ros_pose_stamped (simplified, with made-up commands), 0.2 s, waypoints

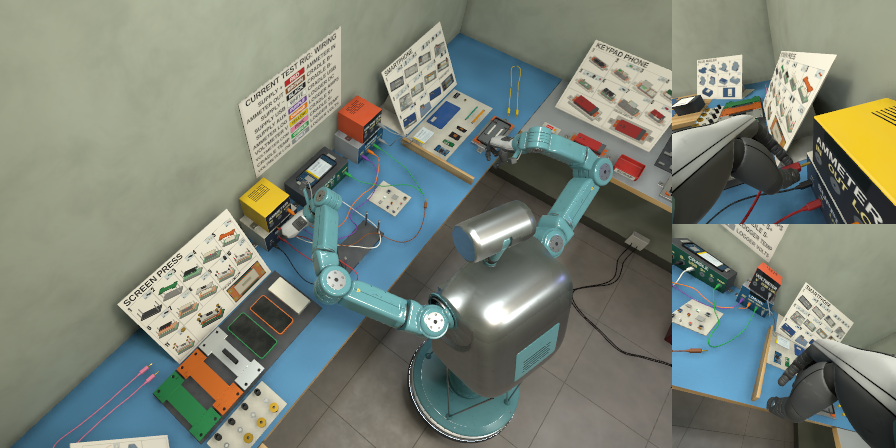R 469 -309 223, 0 4 -100, 100 -7 -1, 11, tips 15 29 124, 15 65 125, 6 44 74. L 676 431 146, 51 20 -84, 37 -93 0, 1, tips 16 -34 124, 16 -55 126, 6 -45 63. Base. Camera -104 716 1474, 45 -29 -85, -55 -83 -1
right_pose: {position: {x: 0.4689, y: -0.3093, z: 0.2230}, orientation: {x: -0.730, y: -0.683, z: -0.013, w: 0.016}}
right_gripper: {position: 0.0108}
right_thumb: {thumb_x: 0.0150, thumb_y: 0.0287, thumb_z: 0.1243}
right_index: {index_x: 0.0150, index_y: 0.0653, index_z: 0.1253}
right_middle: {middle_x: 0.0062, middle_y: 0.0436, middle_z: 0.0743}
left_pose: {position: {x: 0.6757, y: 0.4311, z: 0.1459}, orientation: {x: -0.941, y: -0.179, z: -0.281, w: 0.053}}
left_gripper: {position: 0.0010}
left_thumb: {thumb_x: 0.0162, thumb_y: -0.0341, thumb_z: 0.1243}
left_index: {index_x: 0.0161, index_y: -0.0555, index_z: 0.1256}
left_middle: {middle_x: 0.0063, middle_y: -0.0446, middle_z: 0.0627}
base: {forward: 0.0000, left: 0.0000, turn_left: 0.000}

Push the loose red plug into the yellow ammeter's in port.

right_pose: {position: {x: 0.4689, y: -0.3093, z: 0.2233}, orientation: {x: -0.730, y: -0.683, z: -0.013, w: 0.016}}
right_gripper: {position: 0.0105}
right_thumb: {thumb_x: 0.0152, thumb_y: 0.0287, thumb_z: 0.1244}
right_index: {index_x: 0.0148, index_y: 0.0650, index_z: 0.1252}
right_middle: {middle_x: 0.0066, middle_y: 0.0438, middle_z: 0.0744}
left_pose: {position: {x: 0.6772, y: 0.4325, z: 0.1459}, orientation: {x: -0.941, y: -0.179, z: -0.281, w: 0.053}}
left_gripper: {position: 0.0000}
left_thumb: {thumb_x: 0.0171, thumb_y: -0.0422, thumb_z: 0.1221}
left_index: {index_x: 0.0171, index_y: -0.0469, index_z: 0.1226}
left_middle: {middle_x: 0.0062, middle_y: -0.0447, middle_z: 0.0626}
base: {forward: 0.0000, left: -0.0001, turn_left: 0.000}
